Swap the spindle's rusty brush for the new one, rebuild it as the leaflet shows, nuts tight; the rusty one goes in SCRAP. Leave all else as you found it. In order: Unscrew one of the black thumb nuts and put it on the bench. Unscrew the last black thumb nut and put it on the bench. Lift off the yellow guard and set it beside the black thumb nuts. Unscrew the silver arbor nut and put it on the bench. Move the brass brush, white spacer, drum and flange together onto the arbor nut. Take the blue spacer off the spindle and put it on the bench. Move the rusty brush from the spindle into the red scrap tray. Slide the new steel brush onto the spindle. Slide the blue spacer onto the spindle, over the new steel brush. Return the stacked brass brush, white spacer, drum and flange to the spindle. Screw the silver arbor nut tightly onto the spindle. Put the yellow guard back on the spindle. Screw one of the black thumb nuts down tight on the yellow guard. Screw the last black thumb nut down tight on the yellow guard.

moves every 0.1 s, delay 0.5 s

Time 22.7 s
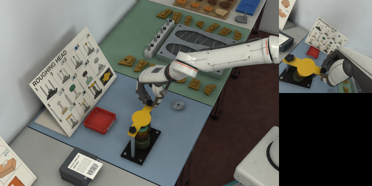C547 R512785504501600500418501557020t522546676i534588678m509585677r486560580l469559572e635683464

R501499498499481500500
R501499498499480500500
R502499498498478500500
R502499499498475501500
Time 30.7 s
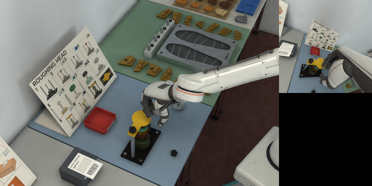C547 R515772472499600500448500585036t521538676i534595678m509595678r486557594l469555584e637683459

R486515498499527499500
R492516498499520499500
R498510499499510499500
R501504500499503500500
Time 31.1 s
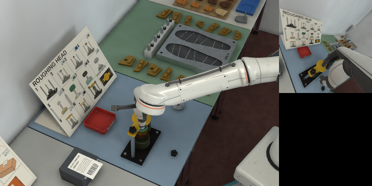C547 R502773471499600501501499600036t521538676i534595678m509595678r486557594l469555584e608692454

hold
hold
R502505501t500501500i500499499m500499500
R502511501
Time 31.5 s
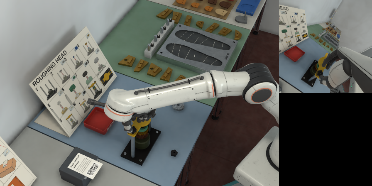C547 R495779470500600502542499591036t521538676i534595678m509595678r486557594l469555584e589705452

R502513500
R501511500t500502500i500498500m500498500
R501506500500499500500t500507500i500493500m500492500
Rt500509500i500491500m500495500
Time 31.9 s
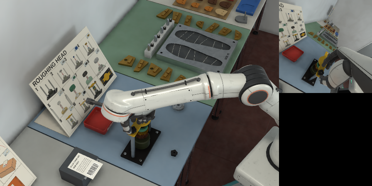C547 R495780470500600501544499590036t521538676i534595678m509595678r486557594l469555584e588706452

Rt500504500i500496500m500495500
Rt500500499i500501500m500499500
Rt501514496i499494498m500493498r500500498l501500499
Rt503528490i498487495m499487494r500500496l501501496
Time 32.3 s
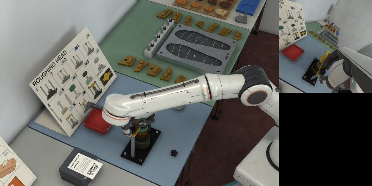C547 R495785470500600501544499590033t521539676i534593678m509594678r486557594l469555584e587707452

R502499501500498500500t503530490i498485495m499487494r500500496
R502498501500489500500t503525492i498488496m499490495r500500496l501501496
R502498501500478500500t503527491i497486496m500489496r500500496l501501497
R502498501500467501500t503531489i497484495m500488495r500500496l501501497
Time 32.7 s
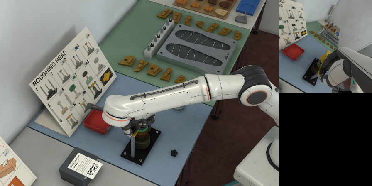C547 R495786470500600501543499590024t521543676i534589678m509588678r486557594l469555584e587707452

R502498501500460501500t503535486i497482494m500487494r500501496l500501497
R502498501500458501500t503536486m499486494r499501496l500501497
R502498501500456501500t503535486m499487494r499501496l500501497
R502498501500456501500t502533487i497483494r499501496l500501497
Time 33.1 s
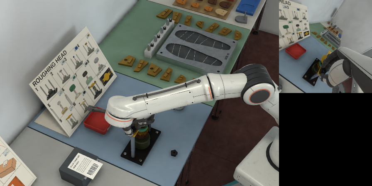C547 R495786470501600501533499594019t522546676i534587677m508585676r486557589l470557580e589705452

R502498501500458501500t502531488i497484494m500489494l500501497
R502498501500463502500t502530489i497484495m500489495r500502498
R502497501500470502500t501522493i498488497m500492497
R501497501500483501500t500508498i499496499m500497499r500500501l500500501
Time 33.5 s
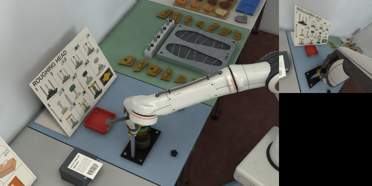C547 R496786470501600500474500597018t522546676i534587677m508584677r486558584l470558575e605694453

R501498501t500499500i500500499m499500500r500499501
R501498500499499501500t500499500i500501500m500501500
Rt500499500i500502500m500501500
Rt500499500i500502500m500502500
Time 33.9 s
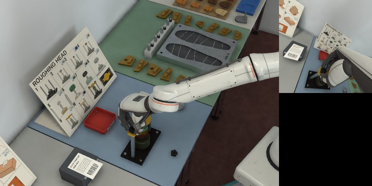C547 R496786470501600501425500566018t522547676i534588678m508584677r486559580l469559572e620687458

Rt500496500i500505500m500506500r500499502l501499502
Rt499495500m501508500r500499506l501498505
Ri499502500r500499505l500499505
R501500501m501503500l501498506
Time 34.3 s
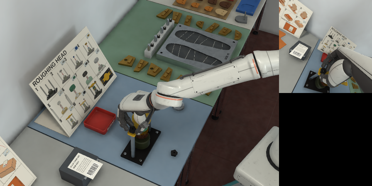C547 R496786470500600500419500558023t522544676i534590678m508586678r486559581l469559573e623686459

R496499505t500497500i499501500m500502500r500500503l501498505
R489498510i500502500l501498504
R491498512r500500503l500500503
R498498513t500503500r500500503l501500502
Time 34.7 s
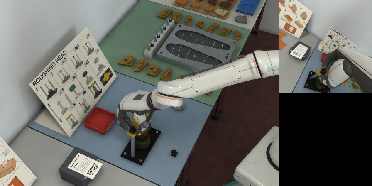C547 R496786470500600500419500558033t522540676i534595678m508593678r486558585l469558577e623686459

R500499513t500509499r500500503
R496499513t499512499r500500503
R492499510t500515498
R489499506t503516498r500500502
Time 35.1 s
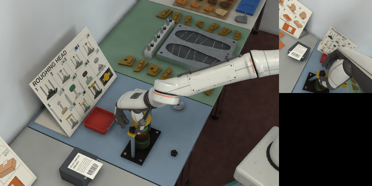C547 R493785472500600500419500558044t521531677i533596678m509596678r486557589l469555583e621687459

R488499500t507515498
R488499495t510512499
R492499490t510505500
R495499487t511500501
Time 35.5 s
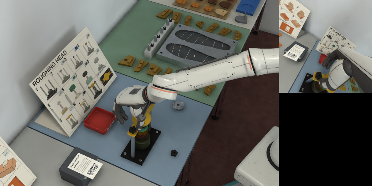C547 R492785477501600500419501558046t517529677i534596678m509596678r486557593l470555584e620687460

R501499487t508494501
R506499489t503492501
R511499492t500488502
R514499494t497484503
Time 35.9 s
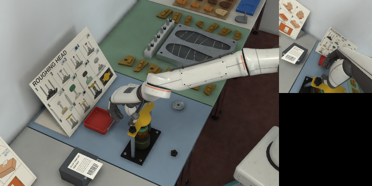C547 R487785477501600500418500558028t517547675i534596678m509596678r486557594l470555584e616688461

R515499499t493482504
R515501505t489482503
R513503510t487483503
R509504513t485488501
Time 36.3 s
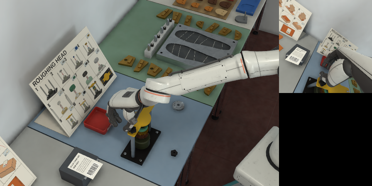C547 R487785472500600500419500558024t529551674i534596678m509596678r486557594l470555584e615689460

R503504514t486497500
R497501513t491504499
R493499508t496506499
R491498504t500508500
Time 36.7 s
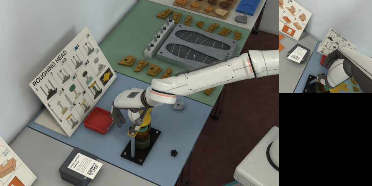C547 R491784472499600500419499558040t531535677i534596678m509596678r486557594l470555584e619687459

R490498500t503509500
R490498496t507511500
R492499492t511510499
R495499488t515508500
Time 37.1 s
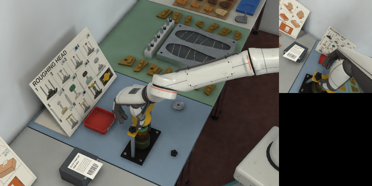C547 R491785477500600500419500558048t514527677i534596678m509596678r486557594l470555584e620687461

R500500485t516502500
R504499484t518497502
R510499487t515489503
R514501493t507485504
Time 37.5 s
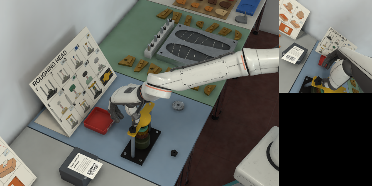C547 R487785478501600500418500558039t508535676i534596678m509596678r486557594l470555584e616688461

R516502499t502482504
R515502503t494487503i500499500m500499500
R514502503t488497501r500500499
R513503499t487507499i500497499m500497499r500500497l500500498
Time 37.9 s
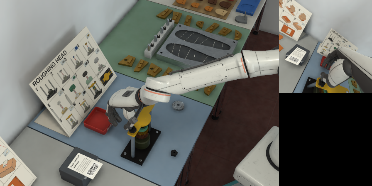C547 R486784473500600500418499558024t525550673i534596678m509596678r486557594l470555584e615688460

R512504497m500498499r500500496l500501497
R511503496r500500496l500501497
R508502497t496505499r500501497l500501497
Rt497496501i500501501m500501501r500500503l500499503
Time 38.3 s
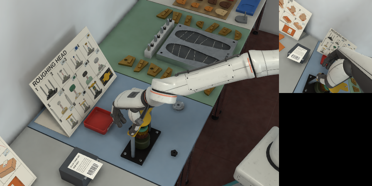C547 R491784471499600500419499558037t535537677i534596678m509596678r486557594l470555584e620687459

Rt498494501r500500503l500500502
Rl500500502
R501499501t499497500i500501500m500501500r499500502l501500502
R497499504t500498500i500502500m500502500
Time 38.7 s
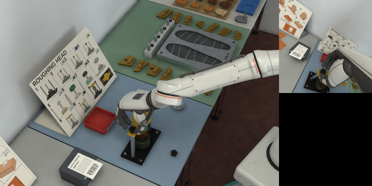C547 R496785470500600500419500558028t523543676i534593677m509593677r486557590l470556581e623686459

R492499507
R494499511i500501500
R500498514
R500499517t500505499
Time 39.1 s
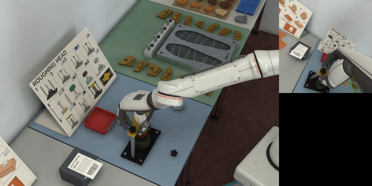C547 R496785470500600500419500558035t521538677i534594678m509594678r486557592l469556583e624686459

R496499517t499508499
R490499512t500509498
R486499507t502510498
R485498500t504509499
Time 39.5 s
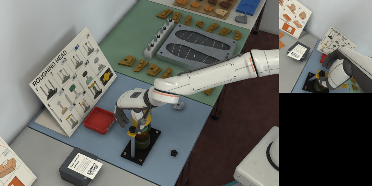C547 R494785473500600500419500558044t522531677i534596678m509596678r486557594l470556585e621686460

R485498494
R486499488t506503500
R488499483t507499501
R497498481t504497501
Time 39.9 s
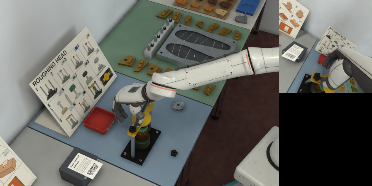C547 R491785479501600500419501558041t517534677i534596678m509596678r486557594l470556585e619687461

R508498481t500495501
R517498485t498496500
R522499491
R522499500t498498500
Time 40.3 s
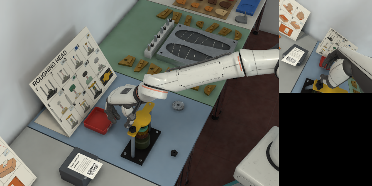C547 R484785476501600500419500558032t522543675i534596678m509596678r486557594l470556585e613689461

R521499508t498500500i500499500m500499500
R516500507t499503500i500498500r500500499l500500499
R510500501t500512498i499494499m500495499r500501496l500500497
R505500498t502520495i499490498m500491497r500500496l501500496
